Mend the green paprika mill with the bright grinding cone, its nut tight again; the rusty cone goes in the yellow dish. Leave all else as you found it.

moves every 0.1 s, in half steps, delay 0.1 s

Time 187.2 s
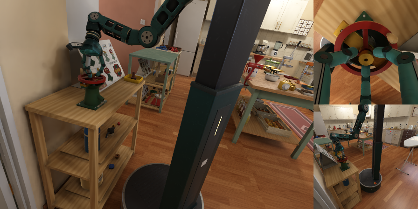C526 R431568452500600500496500600030t500477653i520512652m480512653e494516455

Rt500504500i496498500m505497500
Rt500505498i494497498m506496497
Rt500515493i482490490m517490490
R500500500500502500500t500520489i476486485m523487485
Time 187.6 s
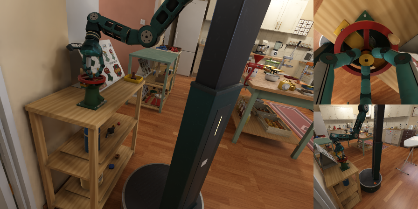C526 R431568452500600500496500600024t500481653i519511653m482510653e494515455

R500498500500506500500t500518491i479488487m520488487
R500498500500526500500t500519490i477486485m523487485
R499498502500550500500t500522487i473484481m527484481
R500498500500560500500t500520489i475485484m524486484
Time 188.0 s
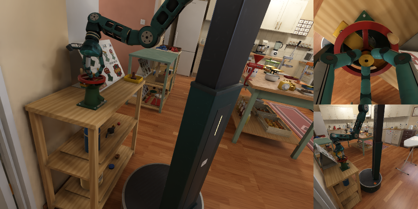C526 R431568452500600500505500600021t500482652i517510652m484509652e496516455

R500498500500562500500t500523487i472484481m528484480
R500498500500564500500t500527483i469481476m532481475
R500498500501564503500i468481476
R502498504502564501500t500525484
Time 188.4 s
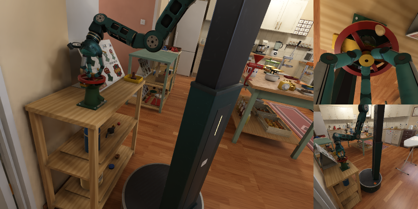C526 R430568451501600500553500585020t500484651i518510651m483510652e504520453

R505498503500564500500t500523485i467480474m534480473
R505498503500564500500m535480473
R503500502502560501500t500525485
R505500503502538501500
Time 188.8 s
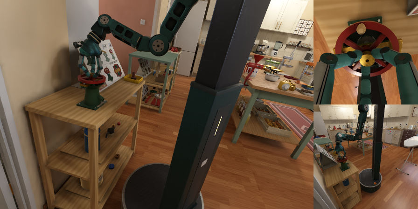C526 R430568452500600499582500557020t500484650i518510651m483510652e508522451

R508500503500516500500
hold
hold
R509500501501518498500t500522487i465481473m535480473
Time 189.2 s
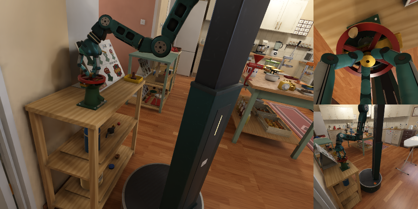C526 R429568452500600499591501542020t500486650i517510651m482510652e510523450

R509500501501536498500
R509500501501544498500i466482474
R507500500500542500500i465482473m537480471
R506502499500526500500t500524485i466482474m536481472
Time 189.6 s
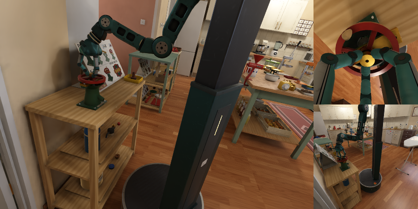C526 R430568452500600500598500520020t500484651i517510651m483510652e512524448

R504502500501512498500t500525485i466482474m535481473
Ri466482474m535482473
Rt500524486i465482474m535482473
R502498501500500500500t500523486i465482474m535482473
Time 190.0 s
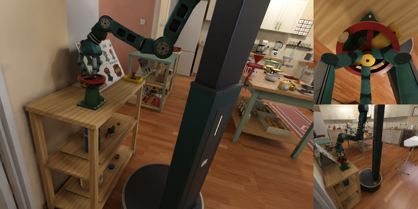C526 R430568452499600500599501512020t500485650i518510651m483510652e512524448

Ri465482474m535482473
Ri464482474m535482473
Rt500522487i464482474m535482473
Rt500519489i468484479m531484478
R506500502t500508496i485493493m514493493
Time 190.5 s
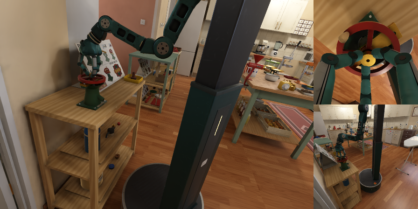C526 R429568452499600500599501512020t500486650i518511652m483510652e512524448

R509502501t500499500i499500500m500500501
R509502501499502497500t500499500i501500500m499500500
Rt500499500i501501500m499501500
R503502502501500498500t500500499i501501499m498501499
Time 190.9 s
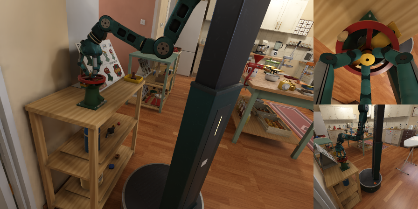C526 R430568452500600499599500512025t500482652i520512652m482510652e512524448

R503502502t500497499i503502499m496502499
Rt500492500i505503500m494503500
Rt500490501i504502501
R500488500i501501501
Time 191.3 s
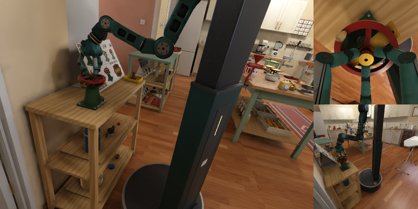C526 R431568452500600500599500512035t500476651i524514652m478513652e512524448

R500472500t500497501
R503456499
R507446500501500503500t500498500i502501500m497502500
R527442498500500512500t500493500i507504500m492504500
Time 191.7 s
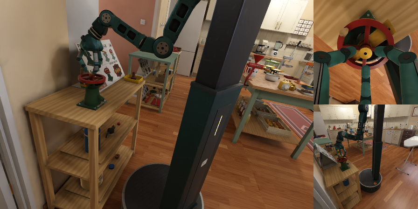C526 R431560452499600500599501512041t500471652i524514653m475514652e512523448

R550442496500500522500t500487500i512507500m488507500
R567442496502500527500t500488500i511506500m489506500
R573442497502500530500
R563452498500500526500
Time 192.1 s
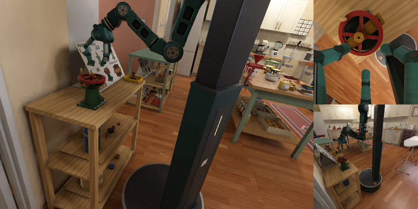C526 R441548451483599501598517512066t500458652i535520653m464521652e523526447

R544466498500500519500
R523482498501500510500
hold
hold
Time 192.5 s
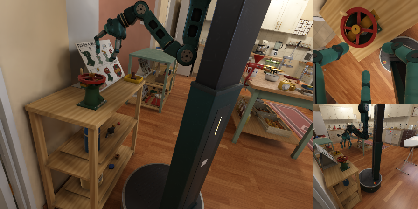C526 R449542451471596501595529512070t500456652i537521653m462522652e538527446

R500500500
hold
hold
hold
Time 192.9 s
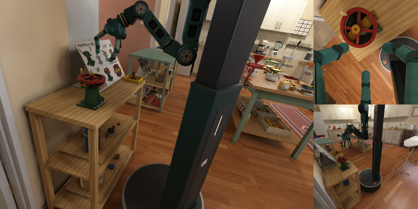C526 R449542451471596501595529512070t500456652i537521653m462522652e538527446

hold
hold
hold
hold
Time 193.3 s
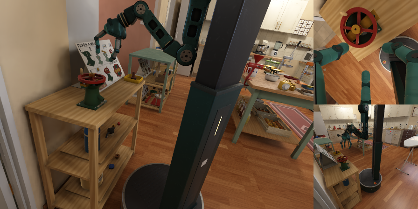C526 R449542451471596501595528512070t500456652i537521653m462522652e538527446

hold
hold
hold
hold
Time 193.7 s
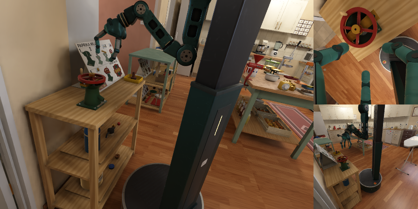C526 R449542451471596501595529512070t500456652i537521653m462522652e538527446

hold
hold
hold
hold
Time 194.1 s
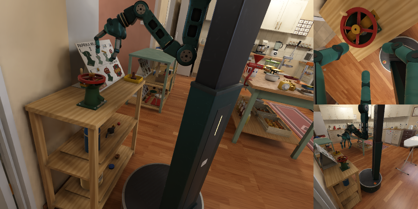C526 R449542451471596501595529512070t500456652i537521653m462522652e538527446

done
